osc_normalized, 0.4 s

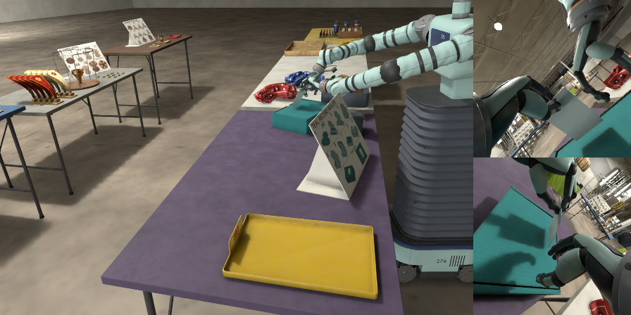R 609 -230 129, 0 0 -100, 91 42 0, 41, tips 13 12 105, 18 66 105, 4 66 105. L 655 -142 178, 62 -46 -64, -51 39 -77, 0, tips 13 -37 102, 18 -43 105, 4 -44 105. Base. Camera 835 1721 698, 9 -90 -43, -100 -7 -6

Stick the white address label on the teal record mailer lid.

[0.114, 0.128, -0.036, 0.000, 0.000, 0.000, -0.02, 0.000, 0.000, 0.000, 0.000, 0.000, 0.000, 0.000, 0.000, 0.000, -0.130, 0.098, -0.180, 0.000, 0.000, 0.000, 1.00, 0.000, 0.000, 0.000, 0.000, 0.000, 0.000, 0.000, 0.000, 0.000, 0.000, 0.000, 0.000]
